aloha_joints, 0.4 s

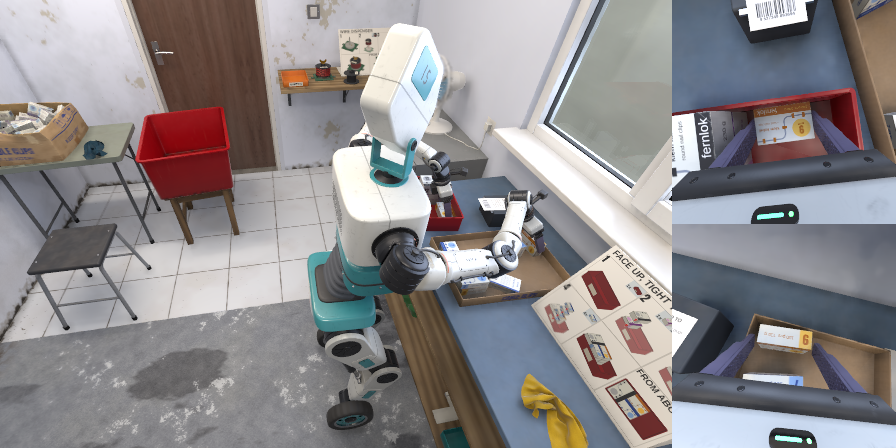R joints 72 -9 -71 47 -142 69 49, 679 68 57, 54 7 -84, 13 -99 0, 107. L joints 77 70 -93 121 -116 67 49, 446 294 24, 31 -4 -95, -13 -99 0, 93. Torso joints 334. Base. Camera -185 -707 955, 12 72 -68, 99 -15 1
[1.339, 1.218, -1.620, 2.112, -2.024, 1.171, 0.858, 0.73, 1.250, -0.152, -1.242, 0.820, -2.483, 1.211, 0.851, 0.84, 0.334, 0.000, 0.000, 0.000]

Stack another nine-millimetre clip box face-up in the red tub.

[1.339, 1.214, -1.621, 2.107, -2.018, 1.175, 0.855, 0.85, 1.250, -0.151, -1.242, 0.822, -2.483, 1.213, 0.852, 0.65, 0.334, 0.000, 0.000, 0.000]
